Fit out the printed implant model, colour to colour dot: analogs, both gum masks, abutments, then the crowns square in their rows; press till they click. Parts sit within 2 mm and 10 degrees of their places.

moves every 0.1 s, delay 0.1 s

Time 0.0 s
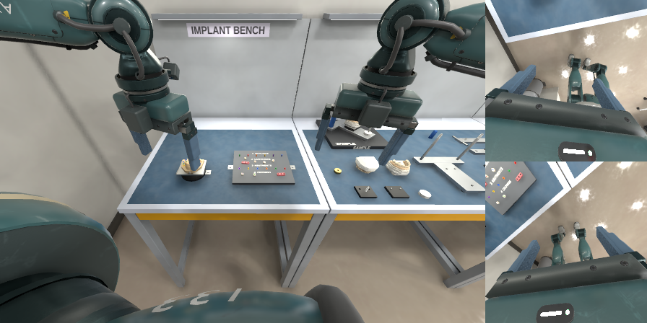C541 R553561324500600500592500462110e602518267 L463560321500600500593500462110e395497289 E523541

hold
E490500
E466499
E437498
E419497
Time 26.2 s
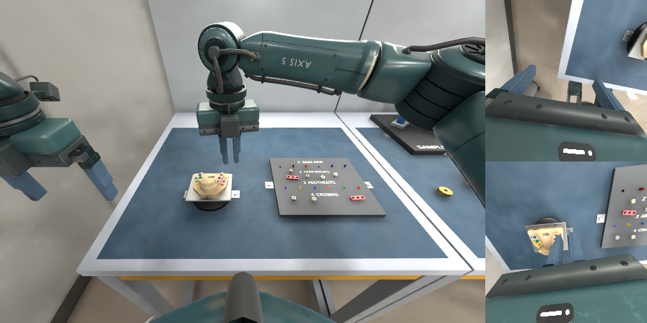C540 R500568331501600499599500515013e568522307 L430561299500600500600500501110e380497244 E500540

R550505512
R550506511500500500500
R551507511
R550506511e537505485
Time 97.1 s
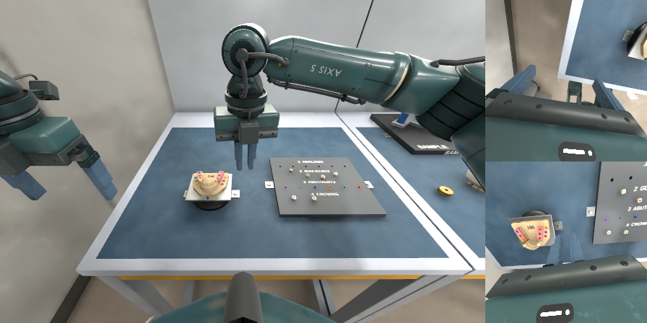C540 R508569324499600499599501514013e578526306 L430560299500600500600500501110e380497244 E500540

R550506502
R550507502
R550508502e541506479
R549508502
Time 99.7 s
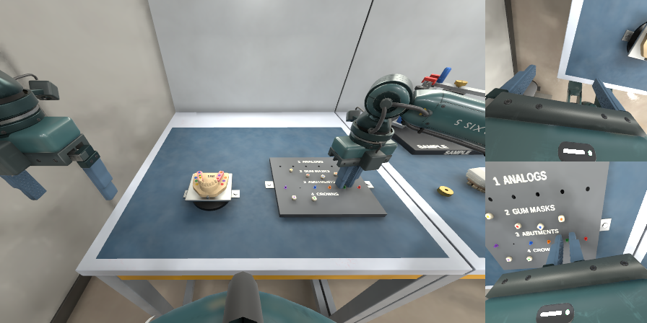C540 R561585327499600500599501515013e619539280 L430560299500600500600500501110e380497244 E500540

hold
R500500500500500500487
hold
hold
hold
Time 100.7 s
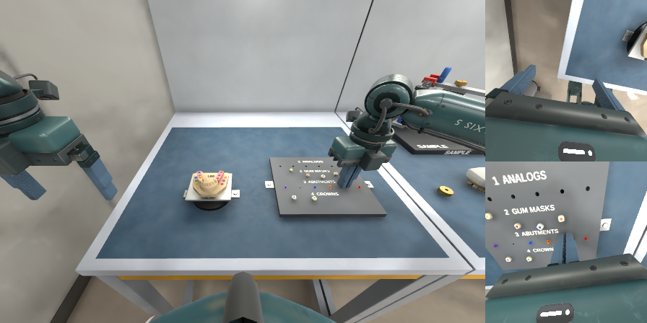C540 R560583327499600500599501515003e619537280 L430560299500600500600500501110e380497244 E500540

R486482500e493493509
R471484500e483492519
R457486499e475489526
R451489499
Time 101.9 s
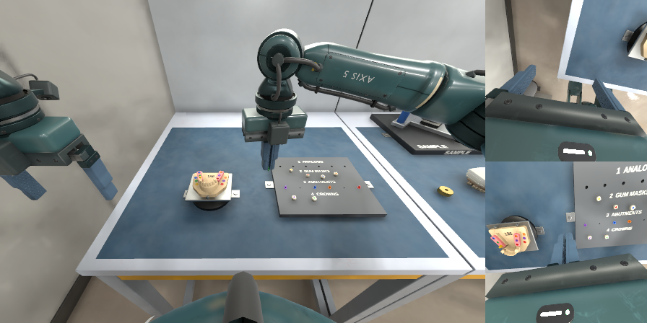C540 R504569326500600498599501515003e576526307 L430560299500600500600500501110e380497244 E500540

R450497500
R451498500
R453499499
R462501499
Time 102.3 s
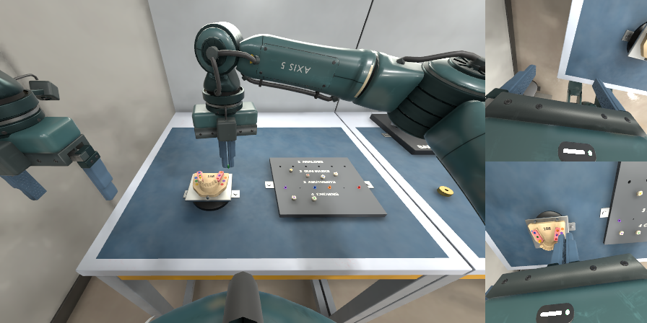C540 R486567325500600498599501515003e556524309 L430561299500600500600500501110e380497244 E500540

R473503500
R484505500
R491506500
R496506500
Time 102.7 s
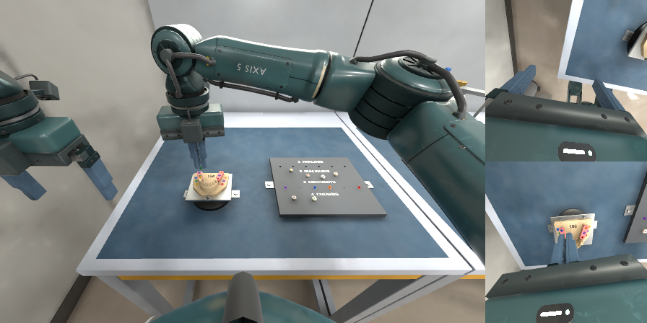C540 R475569325499600498599501515003e548525309 L430561299500600500600500501110e380497244 E500540

R499505500
R500503500
hold
hold
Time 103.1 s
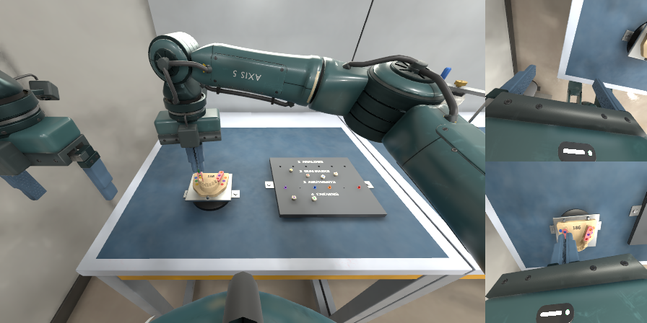C540 R474571325499600498599501515003e547526309 L430560299500600500600500501110e380497244 E500540

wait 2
R500503500
R499505500
hold
R501501500
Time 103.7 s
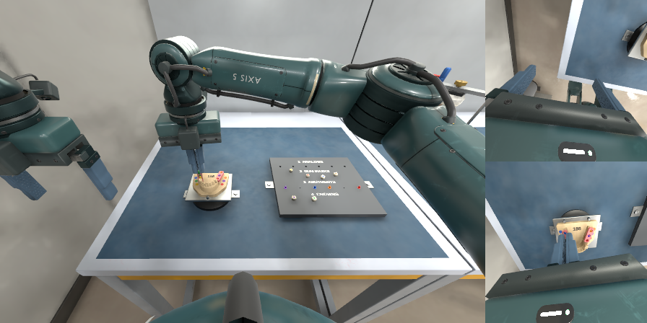C540 R474572325499600498599501515003e547527309 L430560299500600500600500501110e380497244 E500540

hold
hold
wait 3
R500502500
R500504500
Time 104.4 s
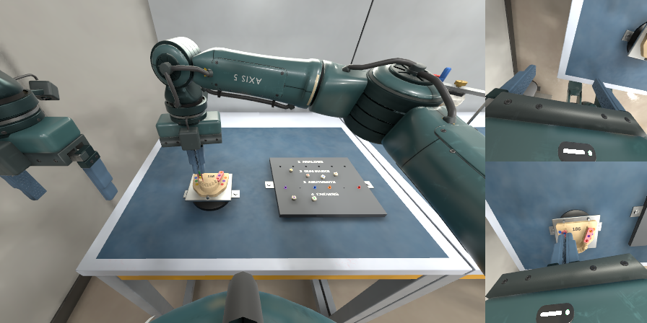C540 R474572325499600498599501515003e548527309 L430560299500600500600500501110e380497244 E500540

hold
R500501500
hold
hold
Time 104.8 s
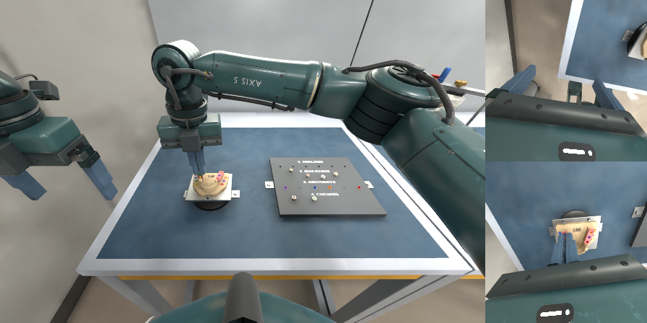C540 R474573325499600498599501515003e548527309 L430560299500600500600500501110e380497244 E500540

R500502500
R500505500
R500506500
R500509500
hold
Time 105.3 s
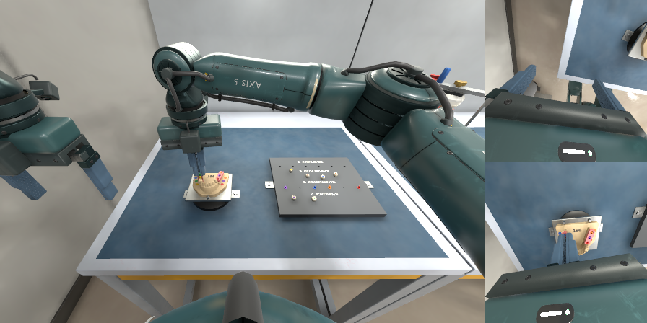C540 R474574325499600498599502514003e548528309 L430560299500600500600500501110e380497244 E500540

hold
hold
R500503500
R500499500
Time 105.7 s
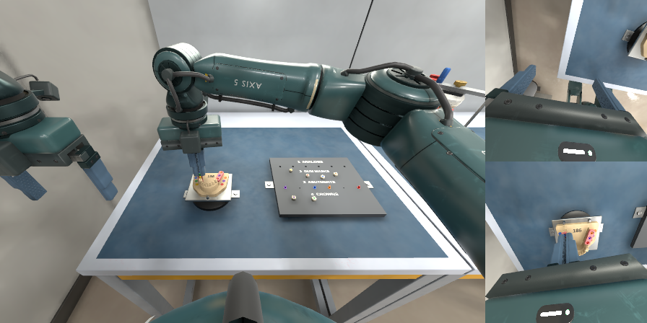C540 R474574325499600498599502514003e548528309 L430561299500600500600500501110e380497244 E500540

R500498500
hold
hold
hold
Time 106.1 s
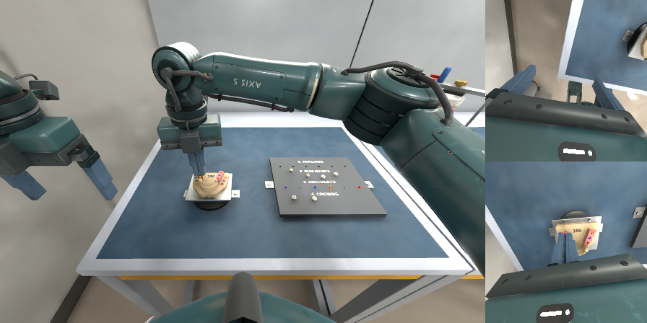C540 R474574325499600498599501515003e548527309 L430560299500600500600500501110e380497244 E500540

R500500500
hold
hold
hold
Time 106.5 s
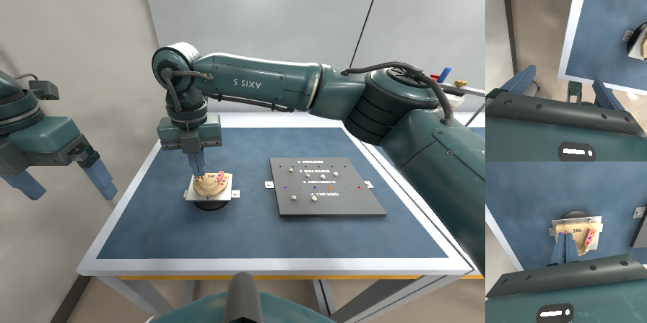C540 R474574325499600498599501515003e548528309 L430560299500600500600500501110e380497244 E500540

R500500500500500500510
hold
hold
hold
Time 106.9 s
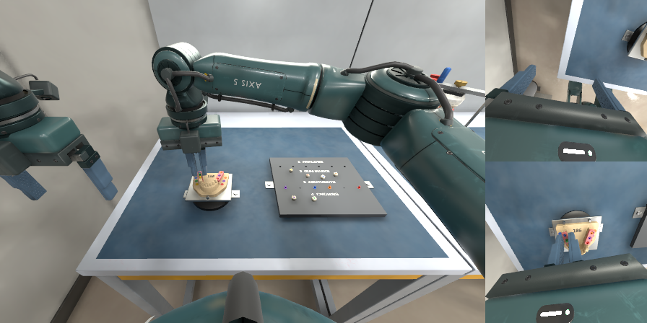C540 R474574325499600498599501515013e548528309 L430560299500600500600500501110e380497244 E500540

hold
hold
R500493500
R502487500
R510486500
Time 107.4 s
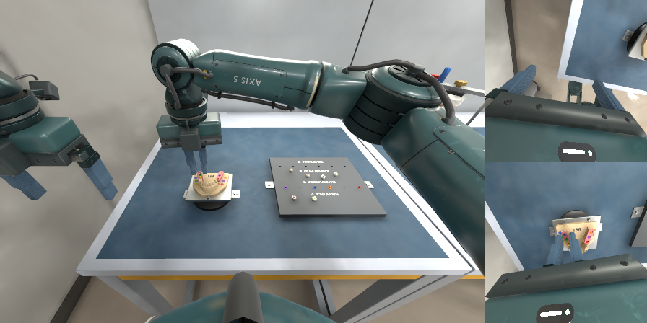C540 R475571325499600498599501515013e548526309 L430560299500600500600500501110e380497244 E500540

R522488500
R537492501
R548497501
R554501501
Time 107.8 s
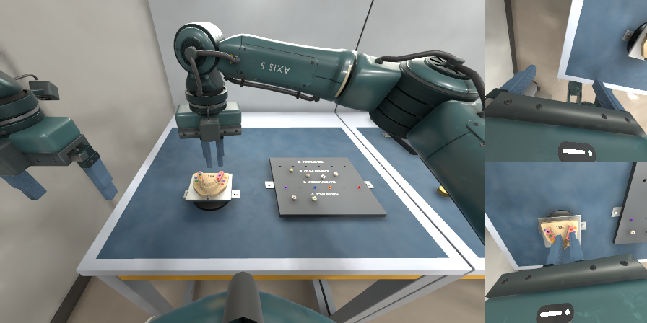C540 R492568326499600499599501515013e562525309 L430561299500600500600500501110e380497244 E500540

R554504500
R553507500
R554509501500500499500
R554510501
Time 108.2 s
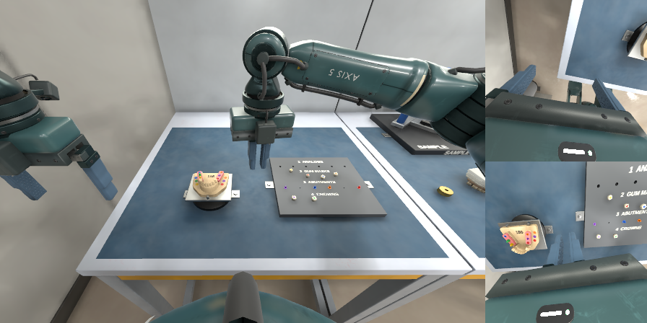C540 R516571326499600499599501515013e585529305 L430560299500600500600500501110e380497244 E500540

R553511501
R551511501501500500500
R549511501e539507475
R538511501e529505479
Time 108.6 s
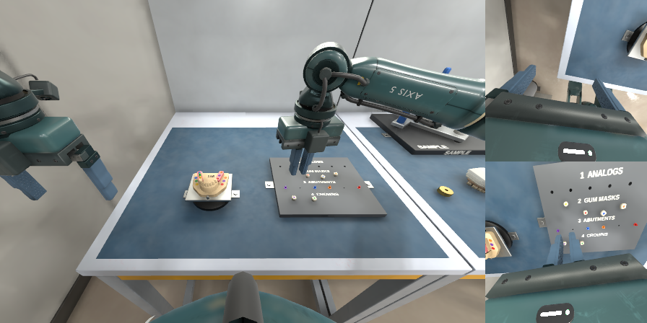C540 R535575327498600500599501515013e603533295 L430560299500600500600500501110e380497244 E500540

R525511500500500499500
R513511500
R505511500
R501509500
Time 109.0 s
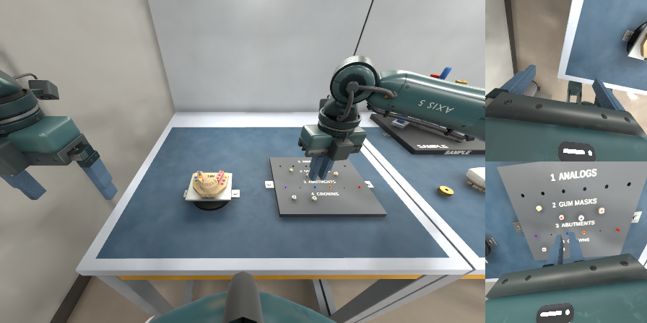C540 R543580327499600500599501515013e609535291 L430560299500600500600500501110e380497244 E500540

R500506500
R500503500
hold
hold
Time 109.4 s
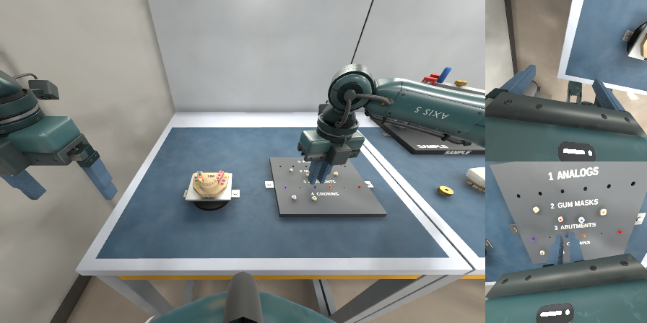C540 R543581327499600500599501515013e609536291 L430560299500600500600500501110e380497244 E500540

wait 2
R500504500
R500508500
R500508500
R500507500
R500505500
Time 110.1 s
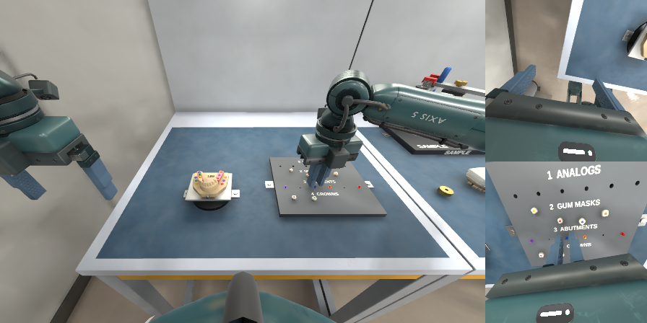C540 R543584327499600500599501515013e609537291 L430560299500600500600500501110e380497244 E500540

R500503500
hold
hold
R500500500500500500487
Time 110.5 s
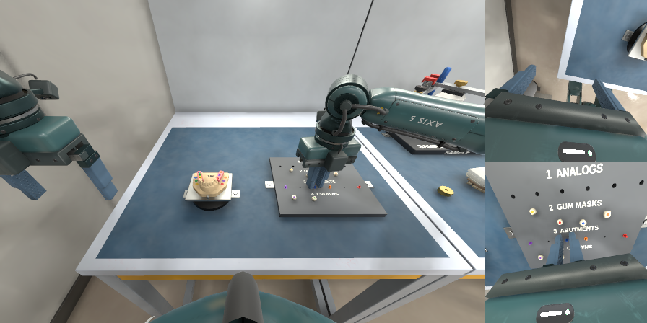C540 R543585327499600500599501515013e609538291 L430560299500600500600500501110e380497244 E500540

hold
hold
hold
hold
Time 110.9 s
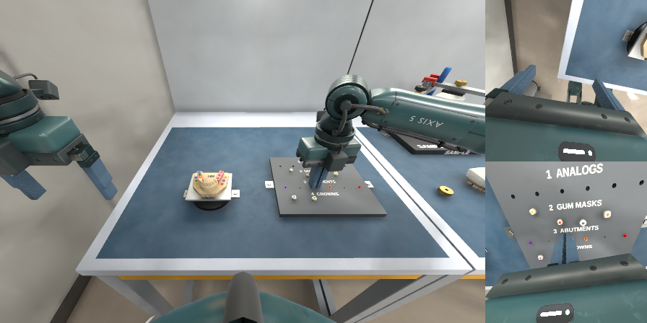C540 R543585327499600500599501515003e609538291 L430560299500600500600500501110e380497244 E500540

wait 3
R500494500
R499488500
R493483500
R484480501
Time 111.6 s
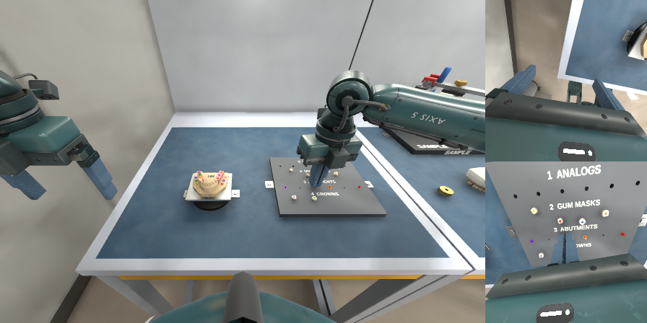C540 R542582327499600500599501514003e608536291 L430560299500600500600500501110e380497244 E500540

R468481501
R454483501
R447486501e457486525
R446487501e455486522
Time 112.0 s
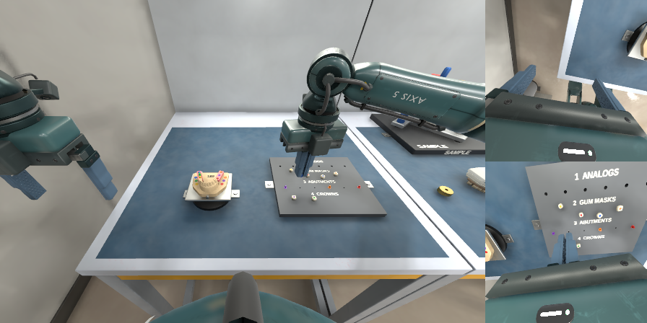C540 R527574327500600500599500515003e594531301 L430560299500600500600500501110e380497244 E500540

R446487502e453488519
R447488501e453490515
R447491501500500501500e451492512
R446494501e449494509
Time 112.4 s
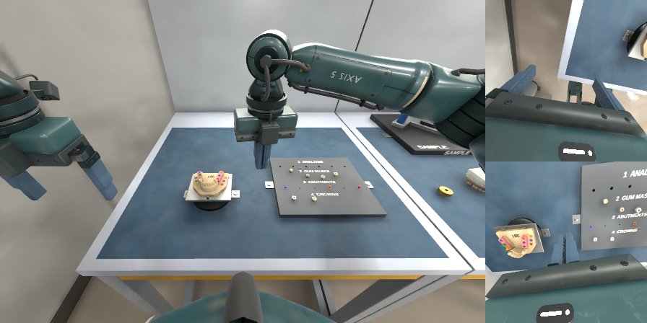C540 R500569327500600500599500515003e572526308 L430561299500600500600500501110e380497244 E500540

R446496502e449495505
R450499501
R460501501
R471502501
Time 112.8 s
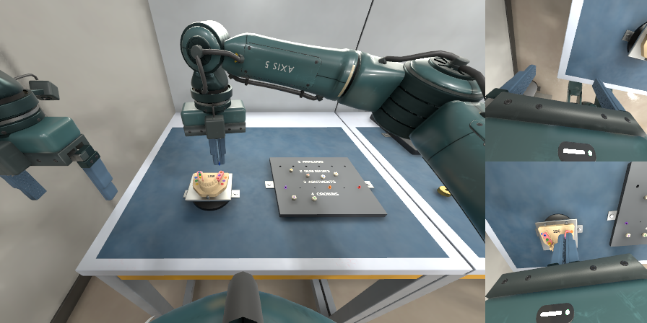C540 R481568327499600499599501515003e551525309 L430560299500600500600500501110e380497244 E500540

R482504501
R490506500
R495507500
R499506500
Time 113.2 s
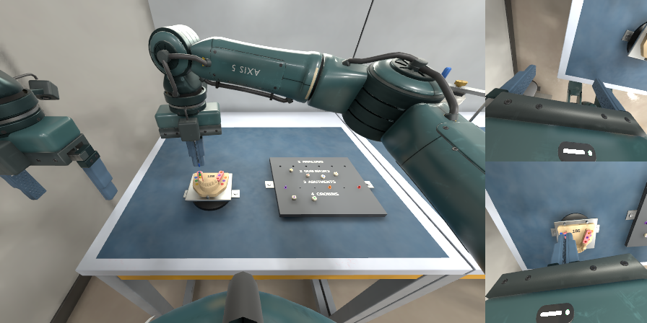C540 R473570328499600500599501515003e546526309 L430560299500600500600500501110e380497244 E500540

hold
R501501501
hold
hold
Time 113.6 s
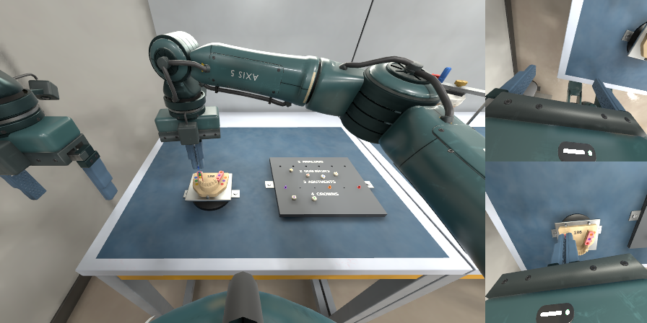C540 R474571328499600500599501515003e546526309 L430560299500600500600500501110e380497244 E500540

hold
R500502500
R501504501
R500503500
R499501499
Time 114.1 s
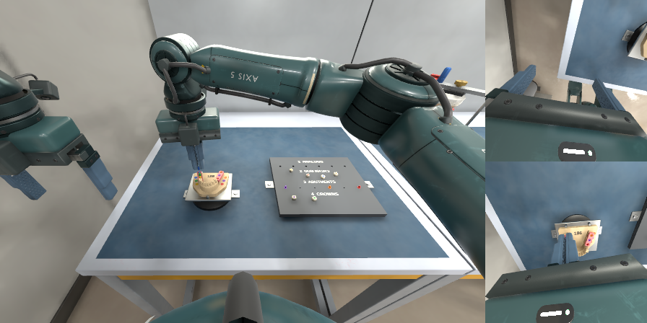C540 R474572328499600500599501515003e547527309 L430560299500600500600500501110e380497244 E500540

hold
hold
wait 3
R500503500
R500505500
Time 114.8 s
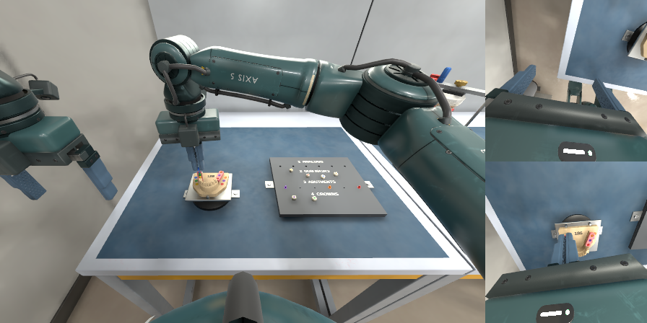C540 R473572328499600500599501515003e546527309 L430560299500600500600500501110e380497244 E500540

hold
hold
hold
R500502500
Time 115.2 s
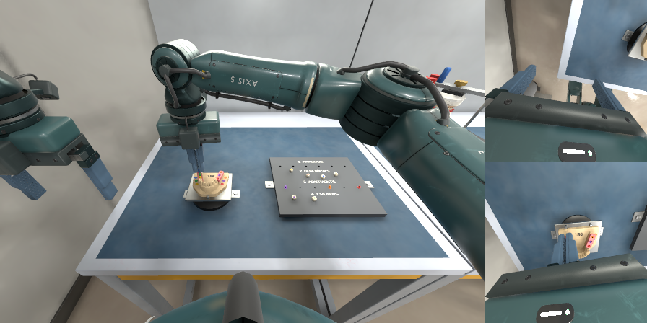C540 R474573328499600500599501515003e546527309 L430560299500600500600500501110e380497244 E500540

R500504500
R500506500
R500509500499500500500
hold
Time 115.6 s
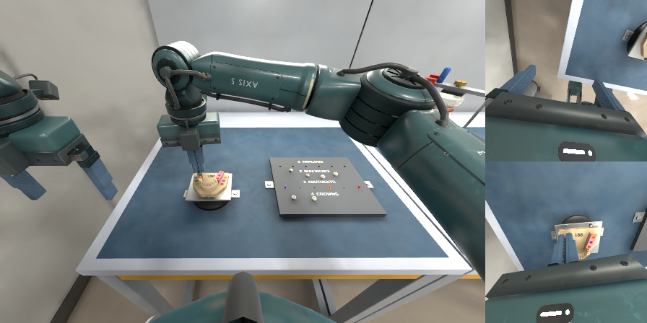C540 R473574328498600499599502514003e546528309 L430560299500600500600500501110e380497244 E500540

R500508500
hold
hold
R500503500
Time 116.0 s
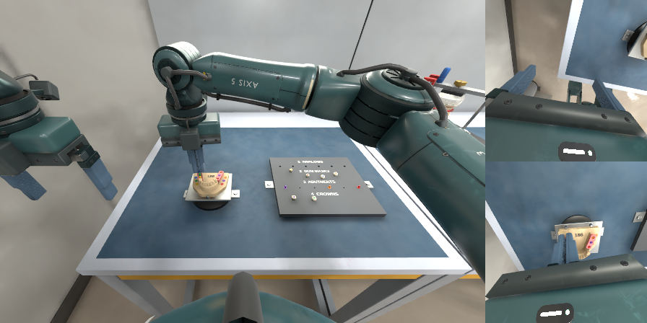C540 R473574328498600499599502514003e546528309 L430560299500600500600500501110e380497244 E500540

R500499500
R500498500
hold
hold
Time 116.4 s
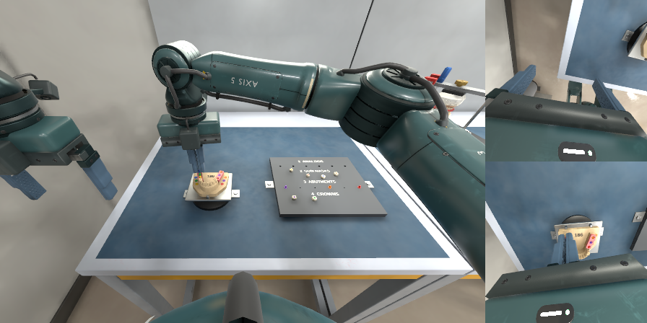C540 R474574328499600499599501515003e546528309 L430560299500600500600500501110e380497243 E500540

hold
R500500500
hold
hold
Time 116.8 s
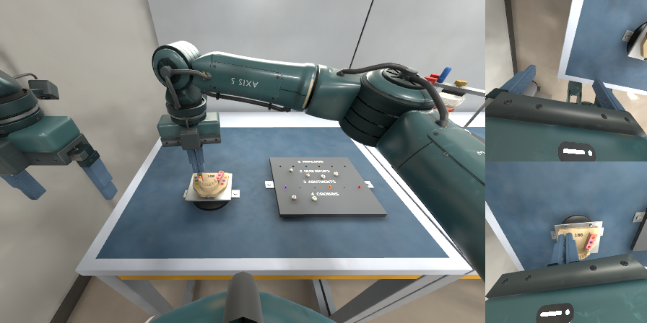C540 R474574328499600499599501515003e546528309 L430560299500600500600500501110e380497244 E500540

hold
R500500500500500500510
hold
hold
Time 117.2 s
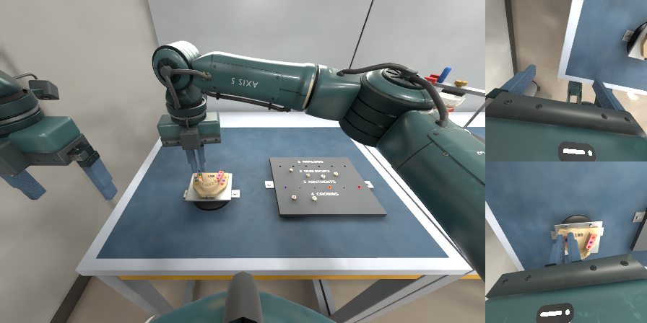C540 R474574328499600499599501515013e546528309 L430560299500600500600500501110e380497244 E500540

hold
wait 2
R500494500
R501488499
R508486499
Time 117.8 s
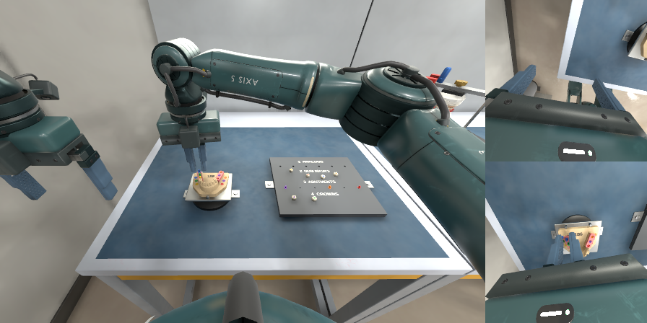C540 R474570327499600499599501515013e547527309 L430560299500600500600500501110e380497244 E500540

R519488500
R534492500
R545496500500501500500
R550499499500502500500
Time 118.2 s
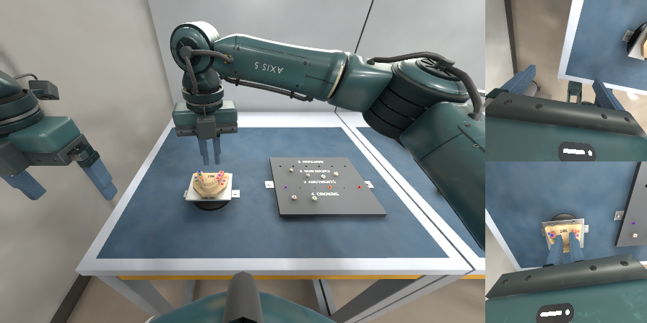C540 R487567328499600499599502514013e560525309 L430560299500600500600500501110e380497244 E500540

R550501499500502500500
R550504499499502499500
R550505500499503499500
R550506500
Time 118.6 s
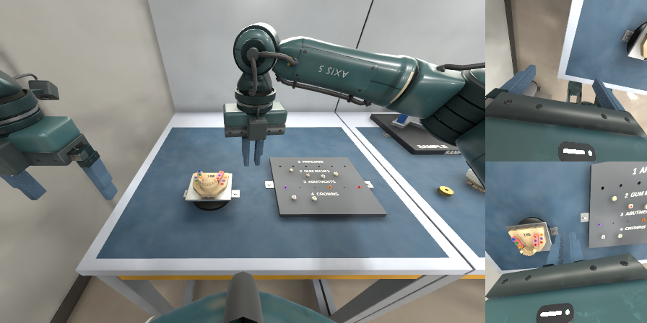C540 R512569327499600499599501510013e580528306 L430560299500600500600500501110e380497244 E500540

R550506499500502500500
R550506499500503500500
R550506499500503499500
R550507499500503499500e536504476
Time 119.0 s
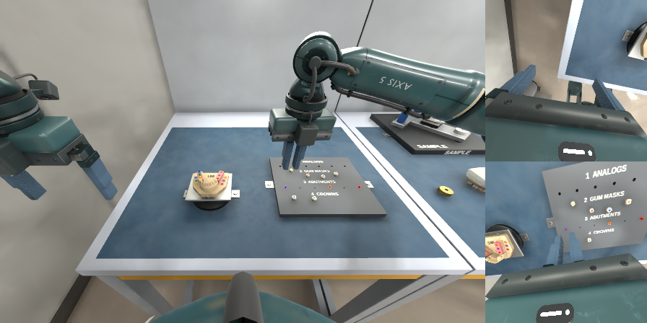C540 R531571327499600500600501507013e599532297 L430560299500600500600500501110e380497244 E500540

R550506499
R550506499499502500500
R550507499499503500500
R549507500500502499500
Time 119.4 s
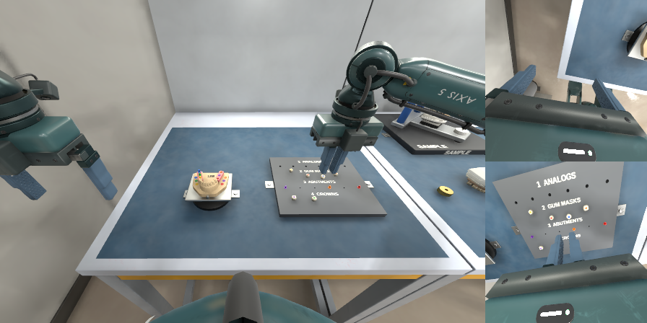C540 R553574327498600499600502503013e614535285 L430560299500600500600500501110e380497244 E500540

R545507500500502499500
R534508499
R524510500
R513511500
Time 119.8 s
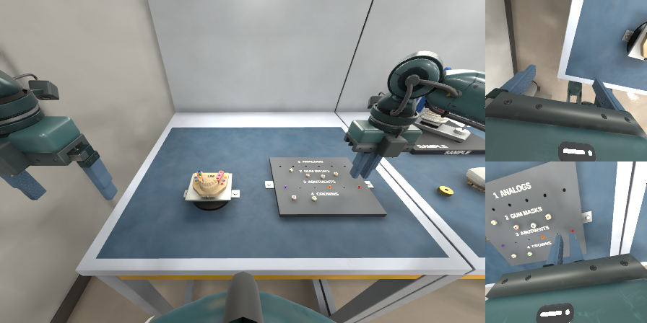C540 R569579327499600499600501501013e622538275 L430560299500600500600500501110e380497244 E500540

R505510500
R500508500
R500506500
R500503500
